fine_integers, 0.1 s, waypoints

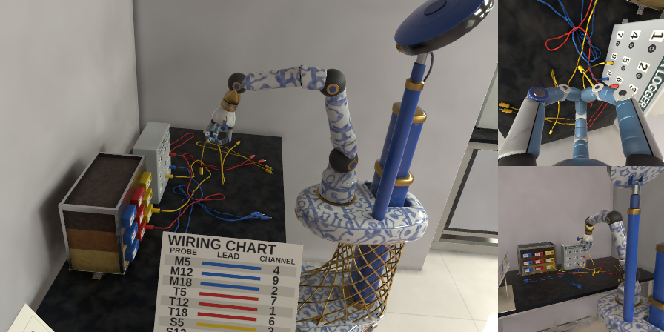R 563 -64 223, 30 -6 -95, 76 -58 28, 0, tips 0 -7 134, 6 4 133, -8 5 134. Base. Camera 710 1411 990, -17 -85 -50, -99 15 7
56290,-6396,22288,26107,13264,3637,0,0,-713,13412,640,405,13345,-800,473,13387,0,0,0

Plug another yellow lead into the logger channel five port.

56285,-6395,22298,26104,13263,3638,0,0,126,12810,-459,-249,12483,335,-172,12609,-58,12,-2
